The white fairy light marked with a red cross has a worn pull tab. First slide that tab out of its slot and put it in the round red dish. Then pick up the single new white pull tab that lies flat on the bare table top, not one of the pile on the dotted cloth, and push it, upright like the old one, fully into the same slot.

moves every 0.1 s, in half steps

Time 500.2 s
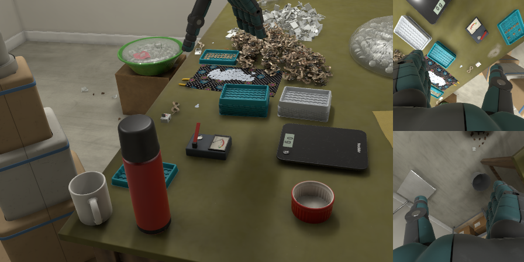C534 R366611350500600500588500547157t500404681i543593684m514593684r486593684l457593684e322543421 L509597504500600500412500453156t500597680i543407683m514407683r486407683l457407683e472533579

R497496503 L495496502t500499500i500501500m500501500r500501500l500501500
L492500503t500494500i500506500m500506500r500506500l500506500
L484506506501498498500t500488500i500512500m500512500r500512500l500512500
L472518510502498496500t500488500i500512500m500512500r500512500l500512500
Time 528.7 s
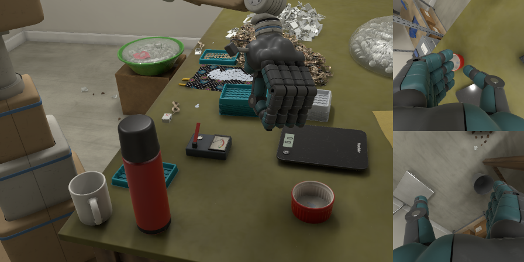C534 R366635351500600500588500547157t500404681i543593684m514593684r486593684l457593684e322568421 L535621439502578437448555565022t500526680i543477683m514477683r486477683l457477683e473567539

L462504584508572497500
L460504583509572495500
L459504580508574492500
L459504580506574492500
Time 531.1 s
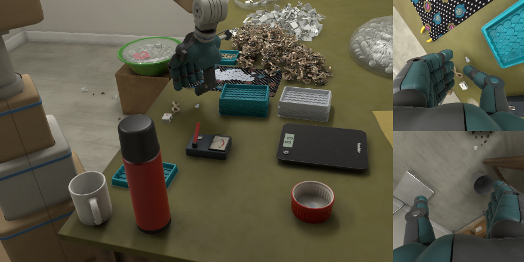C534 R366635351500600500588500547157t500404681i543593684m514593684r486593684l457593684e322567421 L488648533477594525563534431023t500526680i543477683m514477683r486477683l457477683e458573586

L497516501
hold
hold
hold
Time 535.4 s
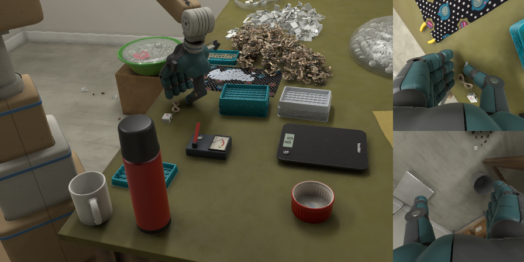C534 R366635351500600500588500547157t500404681i543593684m514593684r486593684l457593684e322567421 L478658542477594524565533432023t500527681i543477683m514477683r486477683l457477683e450575594

L472498529
L472498529
L473498528
L473498528
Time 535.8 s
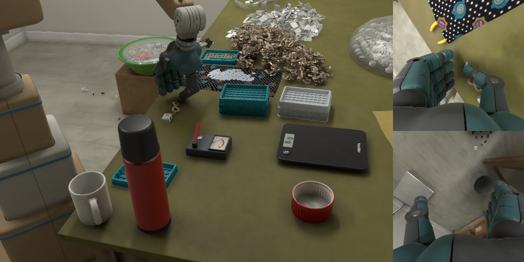C534 R366635351500600500588500547157t500404681i543593684m514593684r486593684l457593684e322567421 L473658548477594524565533432024t500527680i543477683m514477683r486477683l457477683e447572601

L473498528
L472498529
L473498528
L473498528
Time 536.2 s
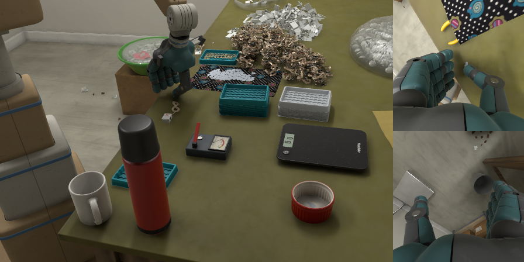C534 R366635351500600500588500547157t500404681i543593684m514593684r486593684l457593684e322567421 L467658553477594524565533432024t500527680i543477683m514477683r486477683l457477683e445568607

L473498528
L473498528
L476498525
L481498518
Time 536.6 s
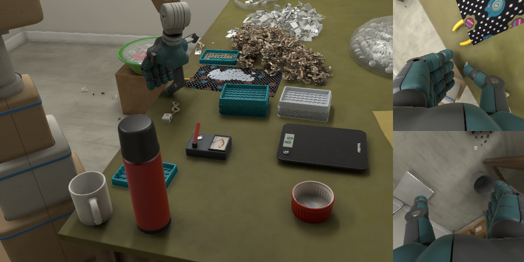C534 R366635351500600500588500547157t500404681i543593684m514593684r486593684l457593684e322567421 L462658559477594524565533432024t500527680i543477683m514477683r486477683l457477683e442565612

hold
Lt500499500
Lt500499500
Lt500499500
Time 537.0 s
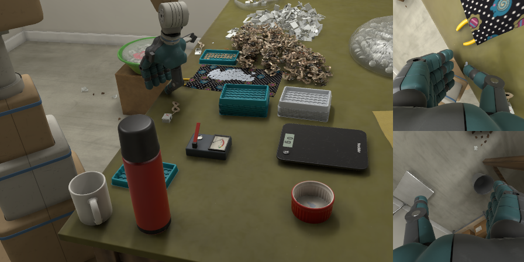C534 R366635351500600500588500547157t500404681i543593684m514593684r486593684l457593684e322567421 L461659560477594524565534432023t500526680i543477683m514477683r486477683l457477683e441564613

L497494501t500501500
L498482499t500501500
L499474497501492503500
L499474497501470503500
